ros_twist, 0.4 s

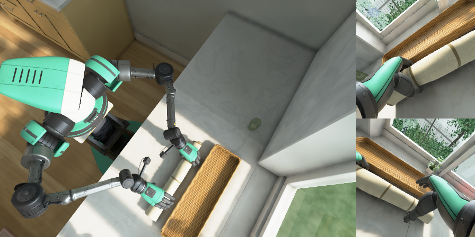R 612 -103 1026, 14 10 -98, 99 -2 14, 96, tips 15 -12 123, 21 106 124, 4 106 125, -13 107 122, -28 104 102. L 627 98 936, 5 -10 -99, -100 0 -5, 40, tips 16 -18 124, 21 -75 125, 3 -73 125, -13 -69 122, -27 -68 109. Base. Camera 715 -87 2082, -21 29 -93, 83 55 -2

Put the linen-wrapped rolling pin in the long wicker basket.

right_twist: {linear: {x: 0.011, y: 0.000, z: -0.138}, angular: {x: 0.00, y: 0.19, z: 0.03}}
right_gripper: {position: 0.094}
right_thumb: {thumb_x: 0.000, thumb_y: 0.005, thumb_z: 0.002}
right_index: {index_x: 0.000, index_y: -0.008, index_z: 0.003}
right_middle: {middle_x: 0.000, middle_y: -0.007, middle_z: 0.000}
right_ring: {ring_x: 0.000, ring_y: -0.009, ring_z: 0.000}
right_little: {little_x: 0.000, little_y: -0.004, little_z: 0.002}
left_twist: {linear: {x: 0.000, y: 0.000, z: 0.000}, angular: {x: 0.00, y: 0.00, z: 0.00}}
left_gripper: {position: 0.026}
left_thumb: {thumb_x: 0.000, thumb_y: 0.000, thumb_z: 0.000}
left_index: {index_x: 0.000, index_y: 0.000, index_z: 0.000}
left_middle: {middle_x: 0.000, middle_y: 0.000, middle_z: 0.000}
left_ring: {ring_x: 0.000, ring_y: 0.003, ring_z: -0.001}
left_little: {little_x: 0.000, little_y: 0.000, little_z: 0.000}
cmd_vel: {linear: {x: 0.000, y: 0.000}, angular: {z: 0.000}}
